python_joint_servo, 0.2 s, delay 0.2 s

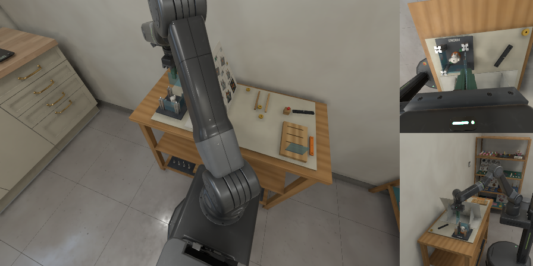R joints -47 49 62 0 69 -42, 527 402 196, 0 0 -100, 100 -2 0, 3. Torso joints 498. Base. Camera -101 28 728, 53 20 -82, 35 -94 0
arm.servo_j([-0.817, 0.860, 1.079, -0.003, 1.204, -0.738])
arm.gripper.move(0.003)
torso.move(0.498)
base.move(0.000, 0.000, 0.000)

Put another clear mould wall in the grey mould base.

arm.servo_j([-0.820, 0.886, 1.089, -0.002, 1.164, -0.735])
arm.gripper.move(0.000)
